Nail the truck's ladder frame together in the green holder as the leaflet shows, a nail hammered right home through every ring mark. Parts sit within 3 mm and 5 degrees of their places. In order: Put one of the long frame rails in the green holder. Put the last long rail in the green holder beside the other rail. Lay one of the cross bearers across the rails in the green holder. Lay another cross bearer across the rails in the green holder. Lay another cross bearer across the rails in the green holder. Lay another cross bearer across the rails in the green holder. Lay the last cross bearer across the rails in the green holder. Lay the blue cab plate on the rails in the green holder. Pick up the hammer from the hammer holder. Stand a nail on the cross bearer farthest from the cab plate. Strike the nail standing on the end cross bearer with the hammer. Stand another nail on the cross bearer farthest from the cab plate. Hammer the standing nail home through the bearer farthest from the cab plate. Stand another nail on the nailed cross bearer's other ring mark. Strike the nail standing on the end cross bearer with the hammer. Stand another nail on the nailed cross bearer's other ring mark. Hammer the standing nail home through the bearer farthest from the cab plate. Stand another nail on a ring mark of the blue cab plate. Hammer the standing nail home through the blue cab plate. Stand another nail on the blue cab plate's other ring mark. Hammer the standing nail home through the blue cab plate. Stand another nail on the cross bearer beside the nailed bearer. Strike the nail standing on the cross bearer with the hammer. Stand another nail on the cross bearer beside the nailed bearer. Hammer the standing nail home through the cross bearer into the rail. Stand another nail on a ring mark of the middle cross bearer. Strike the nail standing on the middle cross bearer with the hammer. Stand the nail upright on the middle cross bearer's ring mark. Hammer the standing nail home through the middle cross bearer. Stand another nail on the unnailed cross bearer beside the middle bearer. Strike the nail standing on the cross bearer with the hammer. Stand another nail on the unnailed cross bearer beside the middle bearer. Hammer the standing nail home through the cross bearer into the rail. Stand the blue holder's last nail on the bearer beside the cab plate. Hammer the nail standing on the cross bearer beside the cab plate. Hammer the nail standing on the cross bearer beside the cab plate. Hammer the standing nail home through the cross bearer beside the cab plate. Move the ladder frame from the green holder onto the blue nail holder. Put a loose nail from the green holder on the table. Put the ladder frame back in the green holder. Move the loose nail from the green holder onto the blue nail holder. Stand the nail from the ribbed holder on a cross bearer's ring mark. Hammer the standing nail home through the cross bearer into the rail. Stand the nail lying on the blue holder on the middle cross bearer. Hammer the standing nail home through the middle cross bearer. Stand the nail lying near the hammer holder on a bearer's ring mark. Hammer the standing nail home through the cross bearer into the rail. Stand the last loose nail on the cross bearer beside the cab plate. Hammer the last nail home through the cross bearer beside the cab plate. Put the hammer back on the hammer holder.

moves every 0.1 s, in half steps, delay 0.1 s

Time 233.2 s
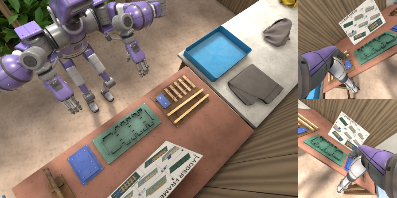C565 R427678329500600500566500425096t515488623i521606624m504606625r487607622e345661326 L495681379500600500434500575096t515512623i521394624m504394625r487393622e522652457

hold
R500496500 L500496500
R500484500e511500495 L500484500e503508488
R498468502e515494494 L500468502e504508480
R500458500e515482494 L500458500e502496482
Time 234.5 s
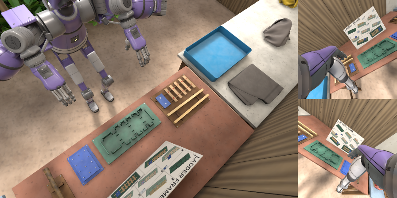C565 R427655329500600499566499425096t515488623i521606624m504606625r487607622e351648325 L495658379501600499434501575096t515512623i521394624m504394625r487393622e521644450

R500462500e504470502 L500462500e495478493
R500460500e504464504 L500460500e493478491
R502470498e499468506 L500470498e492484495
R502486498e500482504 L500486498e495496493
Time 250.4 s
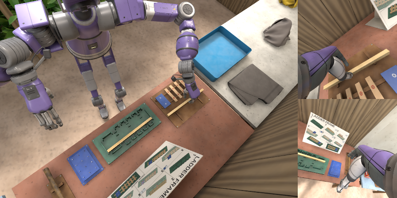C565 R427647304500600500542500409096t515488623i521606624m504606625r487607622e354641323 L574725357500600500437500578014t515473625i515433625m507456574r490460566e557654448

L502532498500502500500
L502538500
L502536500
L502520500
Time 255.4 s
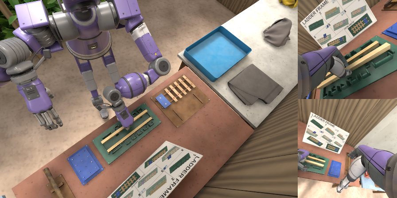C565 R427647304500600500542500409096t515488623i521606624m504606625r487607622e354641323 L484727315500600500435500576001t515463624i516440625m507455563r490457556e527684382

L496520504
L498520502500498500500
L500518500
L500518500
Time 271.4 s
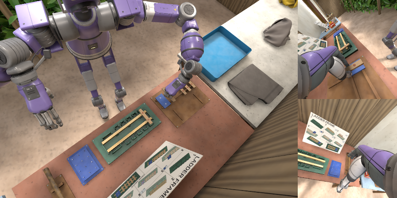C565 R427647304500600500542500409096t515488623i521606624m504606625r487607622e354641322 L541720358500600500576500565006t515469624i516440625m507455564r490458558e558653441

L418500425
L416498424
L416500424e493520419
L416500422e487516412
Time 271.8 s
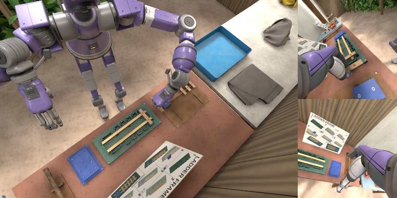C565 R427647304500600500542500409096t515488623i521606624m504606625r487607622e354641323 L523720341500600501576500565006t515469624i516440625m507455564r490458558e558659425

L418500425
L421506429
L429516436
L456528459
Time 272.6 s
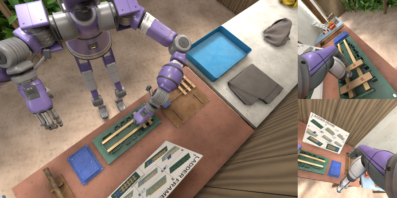C565 R427647304500600500542500409096t515488623i521606624m504606625r487607622e354641323 L504727323499600500576500565006t515469624i516440625m507455564r490458558e551666404

hold
L502508502
L502516502500498500500
L502520502
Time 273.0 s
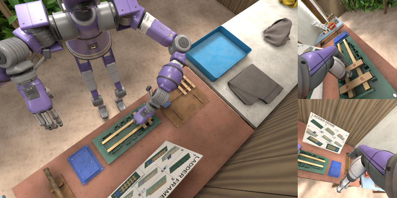C565 R427647304500600500542500409096t515488623i521606624m504606625r487607622e354641323 L504729323500600500576500565006t515469624i516440625m507455564r490458558e551667404

L500516500
L500510500
hold
hold
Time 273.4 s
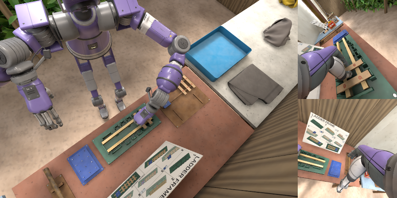C565 R427647304500600500542500409096t515488623i521606624m504606625r487607622e354641323 L504731323500600500576500566006t515469624i516440625m507455564r490458558e551668404

Lt502493499i501506499
Lt501495499i500505499
Lt500498500i500502500
Lt500501500i500500499
Lt500502500i500499500
Lt500502500i500498500
Lt500502500i500498500
hold
Li500497500m500500502r500501503
Lm500499504r500501505
Lm500500505r500501506
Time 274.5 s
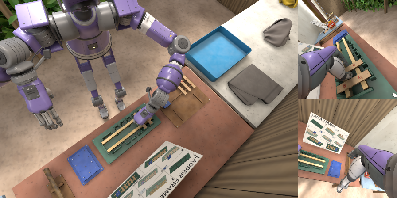C565 R427647304500600500542500409096t515488623i521606624m504606625r487607622e354641323 L504731323500600500576500566012t515472624i516436625m507455565r490459559e551668404

L500496500t500501500i499499500m500501507r500501505e502490496
L500474500m500502504
L506450505t500502500i499498500m499501504
L524448523i500498500r500500501
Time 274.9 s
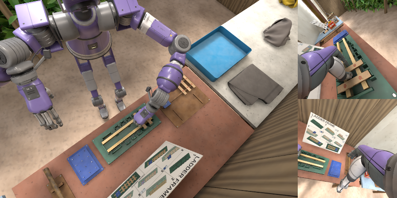C565 R427647304500600500542500409096t515488623i521606624m504606625r487607622e354641323 L504727323500600500576500566012t515473624i515434625m507457572r490460565e552665405

L548458543m500500502
L566476560
L573492566m500500501
L577500569
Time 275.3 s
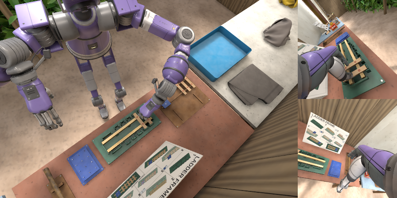C565 R427647304500600500542500409096t515488623i521606624m504606625r487607622e354641323 L515720333500600500575500566014t515474624i515432625m507457574r490460566e557660419

L579502569502502500500
L577502569
L579500571e505472569
L577500569e501470563
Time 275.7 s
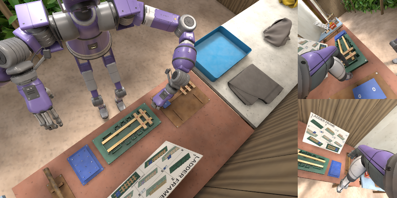C565 R427647304500600500542500409096t515488623i521606624m504606625r487607622e354641323 L532720349500600500576500565015t515474624i515432625m506457574r490460566e559656436

L579500569
L577500569
L577500571500502500500
L579500569
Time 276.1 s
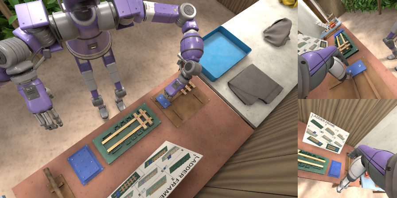C565 R427647304500600500542500409096t515488623i521606624m504606625r487607622e354641323 L549720364500600500576500565015t515474624i515432625m506457574r490460566e557651448

L577504567
L571514564
L560524555
L536534534
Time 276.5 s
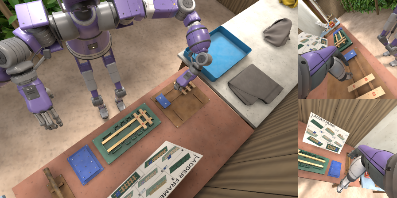C565 R427647304500600500542500409096t515488623i521606624m504606625r487607622e354641323 L564722379499600500577501564015t515474624i515432625m506457574r490460566e556648453

L515538514
L504526502500500498500
hold
hold
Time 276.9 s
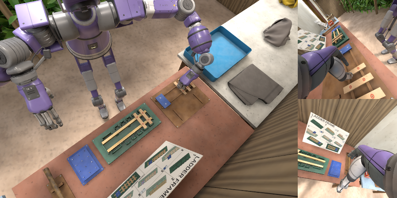C565 R427647304500600500542500409096t515488623i521606624m504606625r487607622e354641323 L568728382500600500577500564015t515474624i515432625m506457574r490460566e556650453

hold
L498516498
L498532498
L498538500
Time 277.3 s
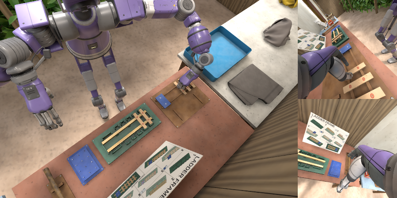C565 R427647304500600500542500409096t515488623i521606624m504606625r487607622e354641323 L568730381500600500577500564015t515474624i515432625m506457574r490460566e557651451

L500536502
L500520500
L498506500
hold
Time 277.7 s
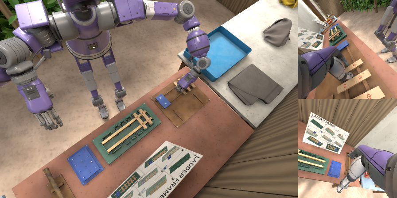C565 R427647304500600500542500409096t515488623i521606624m504606625r487607622e354641323 L567736381500600500577500564015t515474624i515432625m506457574r490460566e557653450

L500500502502500500500t500498500i500503500
Lt500496500i500505500
Lt500496500i500505500
Lt500496500i500506500
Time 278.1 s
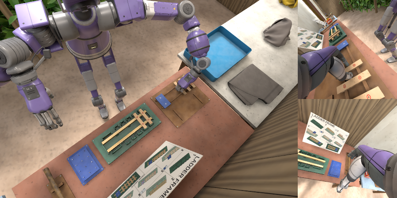C565 R427647304500600500542500409096t515488623i521606624m504606625r487607622e354641323 L567736382500600501577500564011t515471624i515435626m506457574r490460566e557653450

Lt500496500i500506500
Li501506500
Lt500498500i500503499
Lt501494498i501507497m500500497r500500498
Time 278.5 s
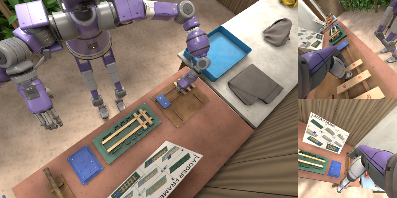C565 R427647304500600500542500409096t515488623i521606624m504606625r487607622e354641323 L567736382500600501577500564007t515469625i515439626m506457574r490460566e557653450

Lt501493498r500500497
Lt501491498i501508498m500500497
Lm500500497r500500497
Lm500500497r500500497
